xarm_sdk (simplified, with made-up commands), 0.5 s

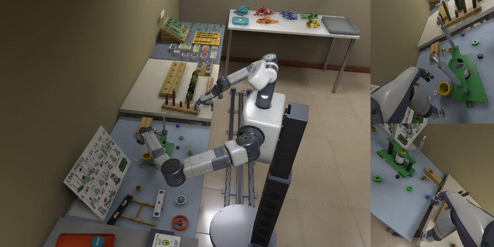R 420 -355 946, 2 -5 -100, 96 28 0, 81, tips 15 -1 124, 24 95 125, 6 95 125, -10 40 66, -21 39 59. L 639 87 910, 1 -2 -100, -62 78 -2, 82, tips 15 2 124, 24 -95 125, 6 -95 125, -10 -40 66, -21 -39 60. Base. Camera 26 1223 2088, 25 -75 -62, -94 -33 2
right.set_servo_cartesian([420.0, -355.4, 946.5, 179.8, 2.9, 106.3])
right.set_gripper_position(718)
right.move_thumb(14.9, -1.3, 124.4)
right.move_index(24.2, 94.9, 125.1)
right.move_middle(6.4, 94.7, 125.4)
right.move_ring(-9.8, 40.1, 65.7)
right.move_little(-21.5, 38.7, 59.3)
left.set_servo_cartesian([638.6, 86.8, 910.3, -178.6, 0.0, -141.4])
left.set_gripper_position(725)
left.move_thumb(14.9, 1.8, 124.2)
left.move_index(24.1, -95.3, 124.9)
left.move_middle(6.4, -94.9, 125.5)
left.move_ring(-9.8, -40.3, 65.9)
left.move_little(-21.3, -39.1, 59.5)
base.move(0.0, 0.0, 0.0)

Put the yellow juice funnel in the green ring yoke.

right.set_servo_cartesian([420.0, -355.4, 946.3, 179.8, 2.9, 106.3])
right.set_gripper_position(717)
right.move_thumb(14.9, -1.6, 124.5)
right.move_index(24.3, 95.7, 125.1)
right.move_middle(6.4, 95.3, 125.3)
right.move_ring(-9.8, 40.0, 65.9)
right.move_little(-20.9, 38.6, 59.4)
left.set_servo_cartesian([666.3, 51.8, 843.7, -180.1, 0.0, -148.7])
left.set_gripper_position(724)
left.move_thumb(15.0, 1.7, 124.3)
left.move_index(24.0, -95.5, 124.9)
left.move_middle(6.5, -95.1, 125.5)
left.move_little(-21.1, -39.3, 58.9)
base.move(0.0, 0.1, 0.0)
